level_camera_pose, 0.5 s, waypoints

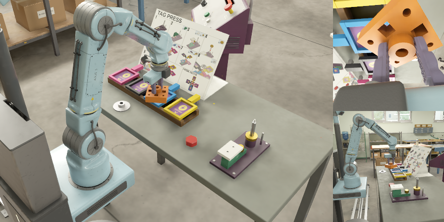R -28 815 1193, 0 100 0, -59 1 -81, 33. Base. Camera 952, 0 62 79, 100 0 0
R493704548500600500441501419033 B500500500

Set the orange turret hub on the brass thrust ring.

R535694525500600500480500402023
